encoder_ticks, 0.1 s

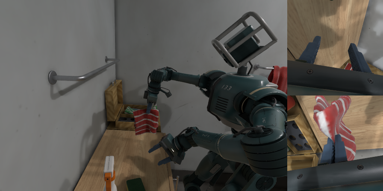R joints 95 25 -85 101 84 -102 77, 462 -87 223, 17 -14 -97, 5 99 -13, 3. L joints 97 57 -126 135 18 -50 -4, 432 152 101, 66 -30 -69, 63 -29 72, 58. Torso joints 391. Base. Camera 513 781 585, -2 -95 -30, -100 1 3
3134,2335,1085,3200,3009,889,2922,3,3157,2693,609,3583,2258,1479,2000,58,391,0,0,2048

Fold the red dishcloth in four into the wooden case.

3180,2351,1034,3189,3034,890,2898,0,3161,2694,609,3585,2262,1479,1998,58,389,0,0,2048
